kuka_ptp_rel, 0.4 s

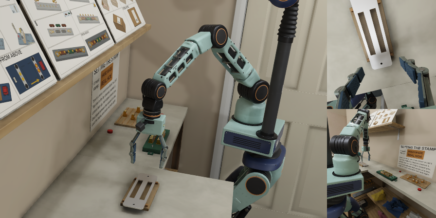R joints -54 44 16 81 -13 58 151, 279 520 917, 0 -1 -100, 98 21 0, 96. Torso joints 345. Base. Camera -293 1864 1665, 34 -87 -35, -91 -40 10

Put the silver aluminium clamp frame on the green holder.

PTP_REL {A1 -6.78, A2 10.56, A3 -1.19, A4 -16.88, A5 -0.30, A6 6.02, A7 2.80}
